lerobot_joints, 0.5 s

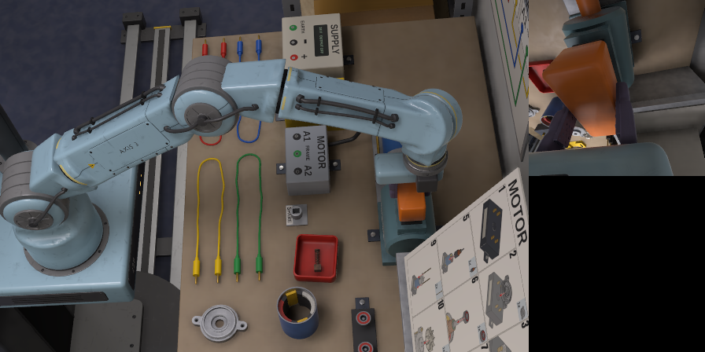R joints -4 52 -17 52 -14 92 52, 724 -38 160, 0 -1 -100, 100 1 0, 42. Torso joints 505. Camera 606 -789 1434, -10 53 -84, 99 0 -11
{"j1.pos": -3.6, "j2.pos": 52.1, "j3.pos": -17.0, "j4.pos": 52.2, "j5.pos": -14.1, "j6.pos": 92.2, "j7.pos": 52.2, "grip.pos": 58, "t1.pos": 505.4}

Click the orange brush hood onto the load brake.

{"j1.pos": -3.8, "j2.pos": 53.3, "j3.pos": -16.6, "j4.pos": 55.2, "j5.pos": -11.8, "j6.pos": 86.8, "j7.pos": 54.1, "grip.pos": 42, "t1.pos": 505.2}
